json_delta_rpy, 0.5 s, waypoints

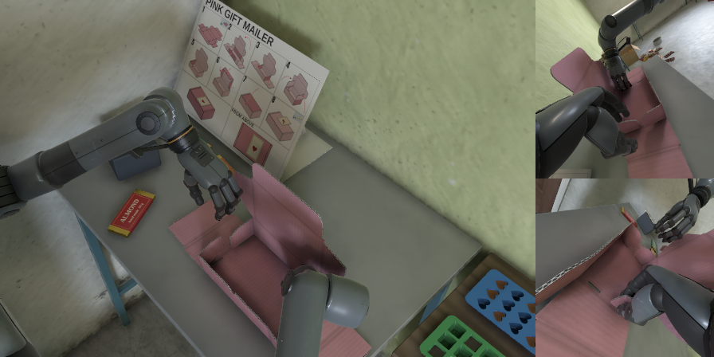R 556 -155 25, 23 -1 -97, 5 100 0, 0, tips 17 40 123, 24 53 125, 6 54 124, -13 54 121. L 534 103 115, -2 -9 -100, -19 98 -9, 41, tips 17 -18 123, 26 -75 125, 6 -76 124, -15 -76 121. Base. Camera 137 -507 1024, 44 49 -75, 74 -68 0

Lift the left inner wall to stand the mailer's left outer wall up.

{"right": {"position": {"x": 1.6, "y": -2.8, "z": -13.9}, "rotation": {"roll": -0.3, "pitch": 0.8, "yaw": -0.2}, "thumb": {"thumb_x": 3.4, "thumb_y": 25.1, "thumb_z": -11.6}, "index": {"index_x": -1.0, "index_y": -17.0, "index_z": -7.6}, "middle": {"middle_x": 0.0, "middle_y": -6.7, "middle_z": -3.3}, "ring": {"ring_x": 0.0, "ring_y": -3.2, "ring_z": -1.1}}, "left": {"position": {"x": 21.5, "y": 78.9, "z": -70.4}, "rotation": {"roll": -9.7, "pitch": 5.2, "yaw": -11.1}, "thumb": {"thumb_x": 0.1, "thumb_y": 0.3, "thumb_z": 0.0}, "index": {"index_x": -0.4, "index_y": -0.2, "index_z": 0.0}, "middle": {"middle_x": 0.0, "middle_y": 0.6, "middle_z": 0.2}, "ring": {"ring_x": -0.5, "ring_y": 0.0, "ring_z": 0.0}}, "base": {"forward": -0.1, "left": 0.0, "turn_left": 0.0}}
